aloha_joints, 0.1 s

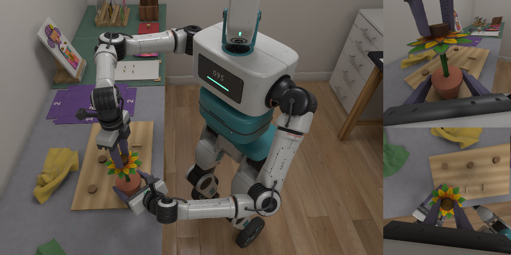R joints 100 18 -91 79 -81 94 116, 508 -65 203, 0 0 -100, -82 -57 0, 39. L joints 38 18 -42 76 -86 62 -67, 508 -67 66, 2 -91 -42, -100 -3 0, 91. Torso joints 362. Base. Camera 718 528 966, -45 -52 -72, -76 65 0
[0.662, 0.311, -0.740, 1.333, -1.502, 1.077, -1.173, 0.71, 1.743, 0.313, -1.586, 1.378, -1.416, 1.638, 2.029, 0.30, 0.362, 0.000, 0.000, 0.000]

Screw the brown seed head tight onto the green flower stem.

[0.662, 0.311, -0.740, 1.333, -1.503, 1.077, -1.172, 0.67, 1.759, 0.314, -1.613, 1.379, -1.397, 1.619, 2.485, 0.27, 0.362, 0.000, 0.000, 0.000]
